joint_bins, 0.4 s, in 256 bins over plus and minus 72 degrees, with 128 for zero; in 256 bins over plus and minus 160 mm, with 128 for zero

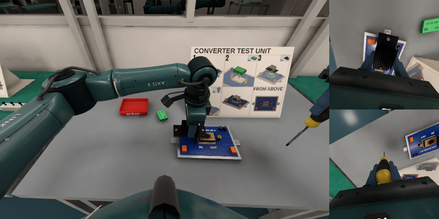R joints 119 81 -94 113 -76 111 -134, 348 -394 1025, -1 -1 -100, 20 98 -1, 29. L joints 86 0 -85 85 -95 95 -8, 409 -89 886, 1 -1 -100, 100 -4 1, 49. Torso joints 316. Base. Head 0 43. Camera 112 0 1249, 73 0 -68, 0 -100 0

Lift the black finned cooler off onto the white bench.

128 128 128 128 128 128 128 0 125 157 132 153 128 131 124 91 128 128 128 128 128 128
